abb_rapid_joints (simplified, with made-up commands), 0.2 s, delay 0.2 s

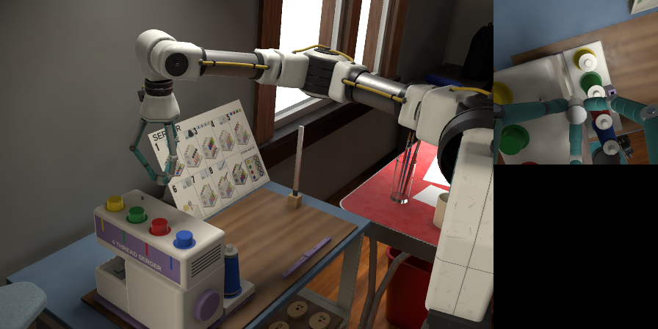R joints 91 29 -81 83 88 -100 -156, 666 -146 1086, 0 -1 -100, -87 -50 0, 20, tips 0 -16 198, 14 9 199, -14 8 199. Torso joints 425. Base. Camera 67 786 1668, 35 -83 -44, -91 -41 4
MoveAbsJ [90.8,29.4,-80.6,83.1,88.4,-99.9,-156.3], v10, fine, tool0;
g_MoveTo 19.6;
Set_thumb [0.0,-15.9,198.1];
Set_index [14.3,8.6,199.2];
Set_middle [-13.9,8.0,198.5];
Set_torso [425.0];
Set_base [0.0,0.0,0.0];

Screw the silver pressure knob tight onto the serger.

MoveAbsJ [90.6,21.4,-81.3,73.6,86.5,-98.8,-165.3], v200, fine, tool0;
g_MoveTo 5.0;
Set_thumb [0.0,2.1,192.1];
Set_index [-10.7,-10.4,186.2];
Set_middle [10.1,-4.1,188.5];
